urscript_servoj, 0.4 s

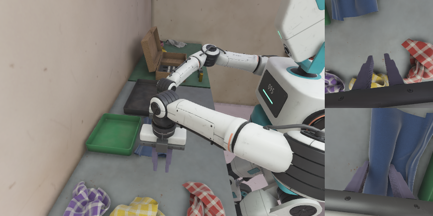R joints 98 4 -108 65 105 -78 -33, 531 -2 14, 0 0 -100, 100 1 0, 49. L joints 118 39 -120 88 -68 80 -48, 513 243 103, 0 0 -100, -100 -1 0, 28. Torso joints 269. Base. Camera 484 626 624, 7 -81 -58, -99 -12 4
servoj([1.7077, 0.0653, -1.8809, 1.1265, 1.8290, -1.3608, -0.5679]) # right
rq_move(158) # right
servoj([2.0645, 0.6844, -2.0941, 1.5323, -1.1839, 1.4032, -0.8463]) # left
rq_move(199) # left
set_torso([0.269])
set_base([0.000, 0.000, 0.0000])

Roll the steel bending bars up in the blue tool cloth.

servoj([1.7165, 0.0688, -1.8745, 1.1328, 1.8309, -1.3689, -0.5650]) # right
rq_move(177) # right
servoj([2.0655, 0.6851, -2.0941, 1.5340, -1.1840, 1.4033, -0.8454]) # left
set_base([0.000, 0.000, -0.0001])
